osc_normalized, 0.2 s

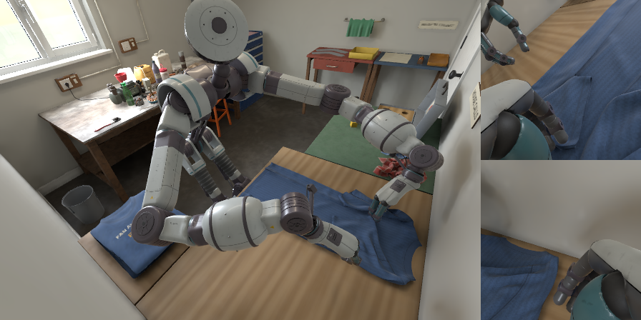R 806 -259 105, 0 34 -94, 100 2 0, 30, tips 21 33 153, 30 83 155, 5 84 155. L 878 19 46, 0 0 -100, 32 95 0, 33, tips 21 -31 153, 30 -85 154, 6 -85 154. Base. Camera 836 -713 797, -52 58 -63, 79 61 -8

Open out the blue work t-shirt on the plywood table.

[0.000, 0.000, 0.000, 0.000, 0.000, 0.000, 0.50, 0.000, 0.000, 0.000, 0.000, 0.000, 0.000, 0.000, 0.000, 0.000, -0.049, 0.082, 0.123, 0.000, 0.000, 0.000, 0.38, -0.001, 0.009, 0.000, 0.000, -0.008, 0.000, 0.000, -0.006, 0.000, 0.000, 0.000, 0.000]
